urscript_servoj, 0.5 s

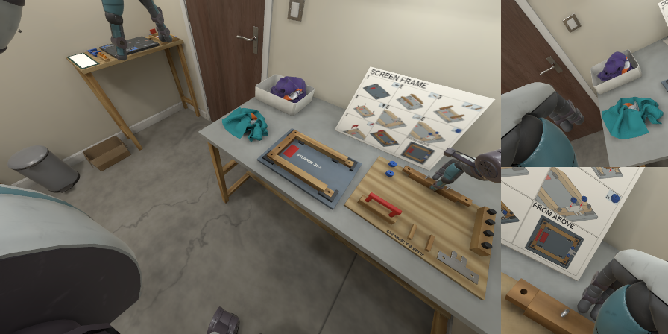R joints 84 55 -65 87 42 -64 56, 850 -425 45, -1 0 -100, 94 -34 -1, 39, tips 21 29 153, 30 87 155, 6 88 154. L joints 36 80 28 119 82 -95 24, 541 517 445, 0 0 -100, -100 0 0, 119, tips 21 13 152, 30 -130 154, 6 -130 154. Torso joints 451. Base. Camera 198 35 601, 55 29 -78, 46 -89 0
servoj([1.4604, 0.9585, -1.1338, 1.5146, 0.7392, -1.1134, 0.9822]) # right
rq_move(172) # right
set_thumb([0.021, 0.029, 0.153]) # right
set_index([0.030, 0.087, 0.155]) # right
set_middle([0.006, 0.088, 0.154]) # right
servoj([0.6364, 1.3880, 0.4823, 2.0799, 1.4329, -1.6587, 0.4203]) # left
rq_move(0) # left
set_thumb([0.021, 0.013, 0.152]) # left
set_index([0.030, -0.130, 0.154]) # left
set_middle([0.006, -0.130, 0.154]) # left
set_torso([0.451])
set_base([0.000, 0.000, 0.0000])

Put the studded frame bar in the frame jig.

servoj([1.4495, 0.9534, -1.1344, 1.5042, 0.7293, -1.0998, 0.9846]) # right
rq_move(229) # right
set_thumb([0.022, 0.034, 0.153]) # right
set_index([0.030, 0.079, 0.154]) # right
set_middle([0.006, 0.078, 0.154]) # right
servoj([0.6365, 1.3888, 0.4814, 2.0796, 1.4332, -1.6578, 0.4205]) # left
set_base([0.000, 0.000, -0.0002])
